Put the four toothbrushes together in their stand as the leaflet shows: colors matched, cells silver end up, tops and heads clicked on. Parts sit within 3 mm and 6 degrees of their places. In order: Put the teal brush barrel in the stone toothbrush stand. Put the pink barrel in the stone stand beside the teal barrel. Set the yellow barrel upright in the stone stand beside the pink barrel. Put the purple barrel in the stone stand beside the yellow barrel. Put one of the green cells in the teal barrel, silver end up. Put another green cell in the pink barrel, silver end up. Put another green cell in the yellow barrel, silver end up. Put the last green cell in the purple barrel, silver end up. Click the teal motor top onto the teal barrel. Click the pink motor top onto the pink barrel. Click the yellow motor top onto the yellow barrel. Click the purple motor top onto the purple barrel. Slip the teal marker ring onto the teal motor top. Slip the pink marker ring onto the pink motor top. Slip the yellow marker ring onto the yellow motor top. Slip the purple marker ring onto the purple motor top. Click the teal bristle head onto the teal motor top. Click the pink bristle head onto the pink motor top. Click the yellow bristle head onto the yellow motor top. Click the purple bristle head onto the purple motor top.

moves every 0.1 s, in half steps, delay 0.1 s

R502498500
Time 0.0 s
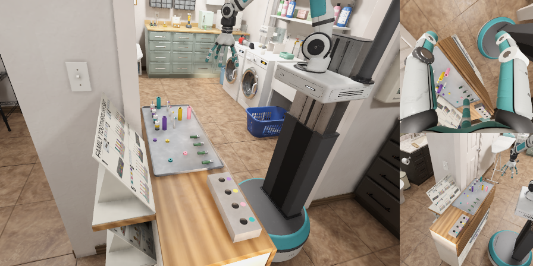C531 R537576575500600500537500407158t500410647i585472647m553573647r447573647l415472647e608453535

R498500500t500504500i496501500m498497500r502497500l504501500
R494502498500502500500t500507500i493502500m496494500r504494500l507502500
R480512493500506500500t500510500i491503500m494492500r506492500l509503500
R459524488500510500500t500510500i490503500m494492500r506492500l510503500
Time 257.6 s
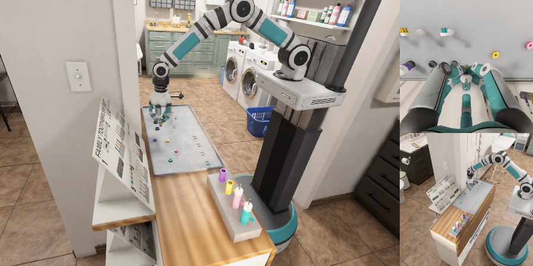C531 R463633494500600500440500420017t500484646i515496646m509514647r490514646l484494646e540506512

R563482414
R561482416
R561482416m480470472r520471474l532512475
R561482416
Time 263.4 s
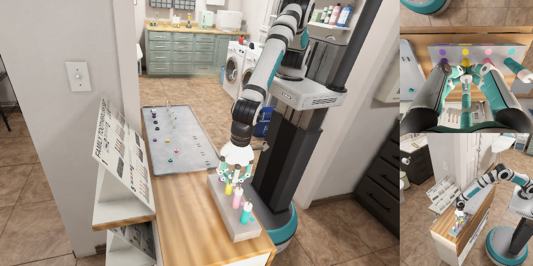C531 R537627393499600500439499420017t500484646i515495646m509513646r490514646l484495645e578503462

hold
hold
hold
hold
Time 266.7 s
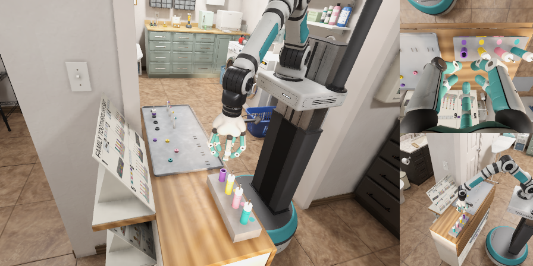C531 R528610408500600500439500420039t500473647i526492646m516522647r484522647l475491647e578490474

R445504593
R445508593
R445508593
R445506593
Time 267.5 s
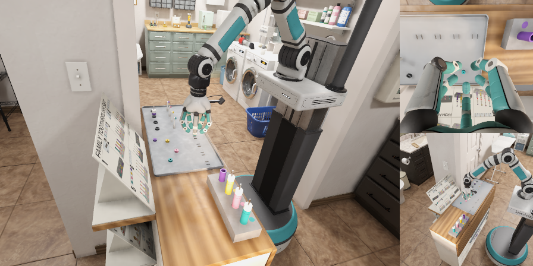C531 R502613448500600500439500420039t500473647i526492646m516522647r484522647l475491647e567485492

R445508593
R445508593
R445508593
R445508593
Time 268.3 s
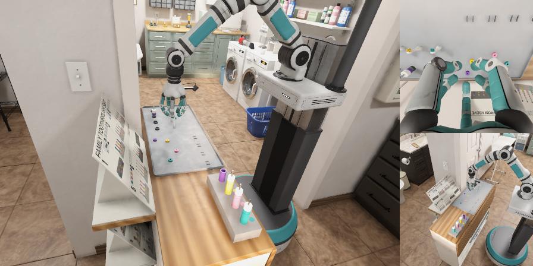C531 R475618491501600500439500420039t500473647i526492646m516522647r484522647l475491647e551491511

R445508593
R445508593
R445508593
R445508591500498502500
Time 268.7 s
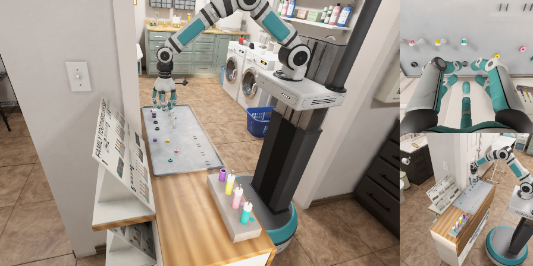C531 R464620508501600500439500420039t500473647i526492646m516522647r484522647l475491647e546496518

R447508591
R447508591
R449512587
R460528571
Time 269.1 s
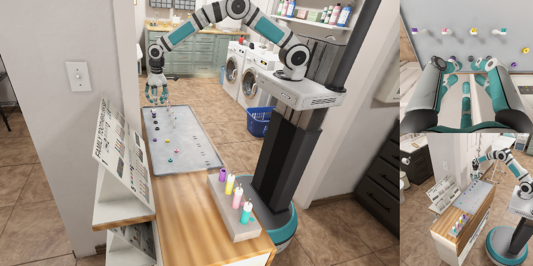C531 R451622528500600499440500420039t500473647i526492646m516522647r484522647l475491647e539505527

R473536548
R487528523
R498514506
hold
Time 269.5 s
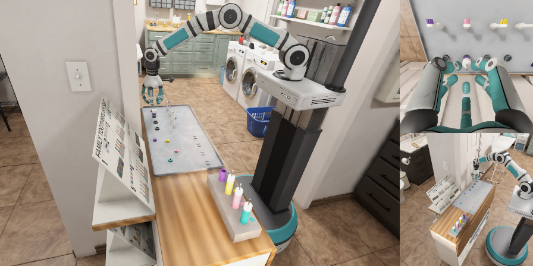C531 R445629537500600499440500420039t500473647i526492646m516522647r484522647l475491647e534515532

hold
R502498498
hold
hold
hold
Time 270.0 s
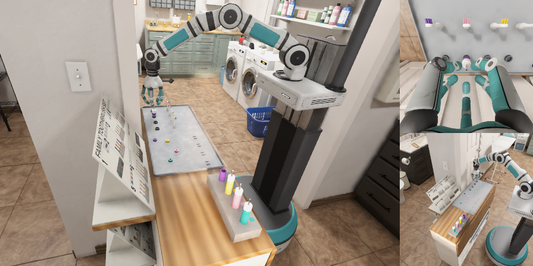C531 R446630537500600500440500420039t500473647i526492646m516522647r484522647l475491647e534516532

R504498500
R504498498
hold
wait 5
R502502500
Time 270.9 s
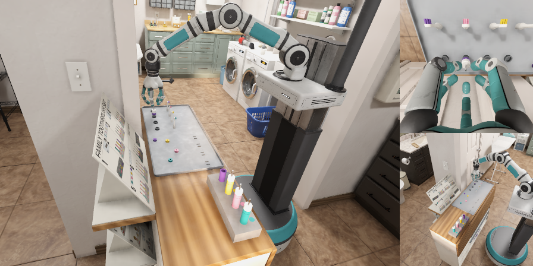C531 R446630536500600500440500420039t500473647i526492646m516522647r484522647l475491647e534515532

R502508500
R502524502
R502542502
R504550502
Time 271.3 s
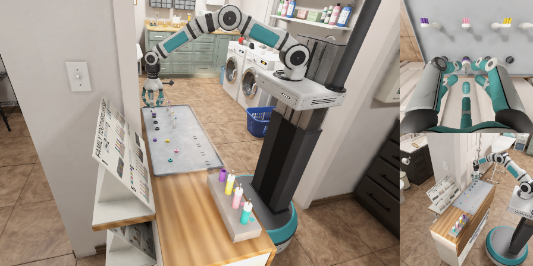C531 R446634537500600500440500420039t500473647i526492646m516522647r484522647l475491647e533517532

R502546500
R502530500
R502514500
hold
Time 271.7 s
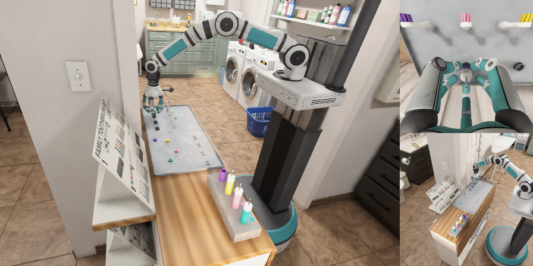C531 R446643537500600500440500420039t500473647i526492646m516522647r484522647l475491647e531524532

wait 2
Rt500503500i497501500m498497500r502497500l503502500
Rt500505500i496501500m497495500r503496500l505502500
Rt500505500i496501500r503496500
Rt500505500i495501500m497495500r503496500l505502500
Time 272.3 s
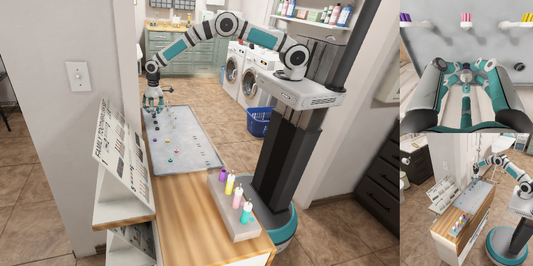C531 R446643537500600500440500420032t500476647i524493646m514519647r485520647l477493647e531524532

Rt500505500i495501500m496495500r503496500l505502500
Rt500505500m496495500r503496500l505502500
Rt500505500i495502500m496495500r504495500l505502500
Rt500501500i495502500m499499499r504495500l501500500
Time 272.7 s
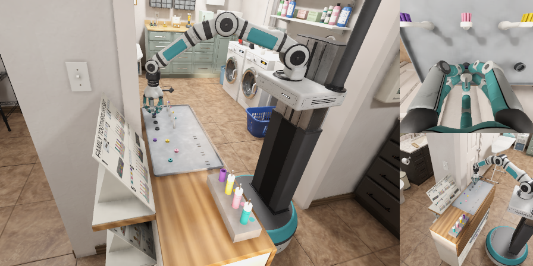C531 R446643537500600500440500420022t500481647i519494647m511515648r488516647l482494647e531524532

Rt500500499i495502500r501499499
Rt500507497i493502496m493491495r506492495l510503495
Rt500517490i480507486m485479485r514481485l524508485
Rt500525484i469510475m479471474r521472474l534511474
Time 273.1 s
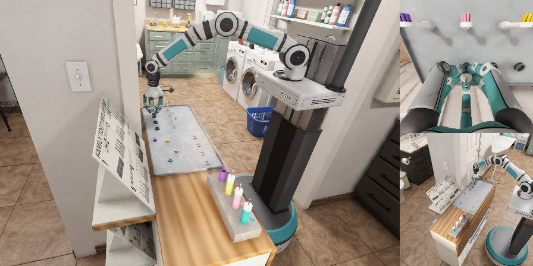C531 R446643537500600500440500420019t500482647i517494647m510514647r489514647l483494647e531524532

R502494500t500526482i468511473m478470471r522471471l535512471
R502488500t500525483i468510474r521471472
R508474494i469510475
R515454481l534511473
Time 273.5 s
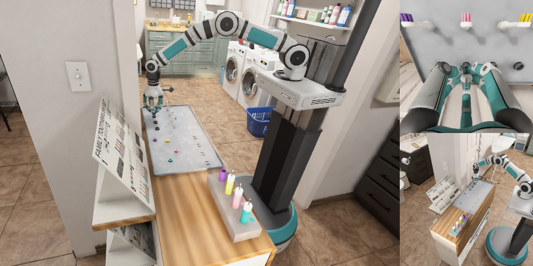C531 R446641537500600500440500420017t500484646i515495646m510513647r490514646l484495646e531523532

R529450456
R548462429
R559476412
R561482410
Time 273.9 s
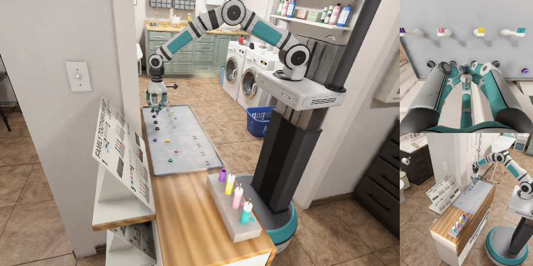C531 R455632522499600500440500420017t500484646i515495646m510513647r490514646l484495646e537508525

R561484410
R561484410500500498500
R561484410
R561484408
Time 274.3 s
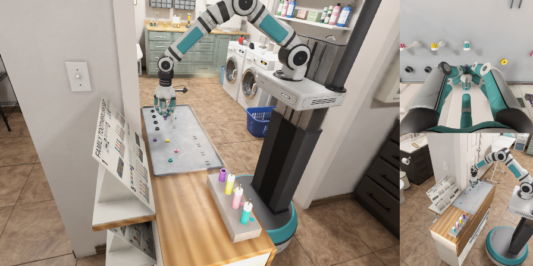C531 R467630505500600500440500420017t500484646i515495646m510513647r490514646l484495646e543501518

R561482410
R561482410
R561484410
R559484410
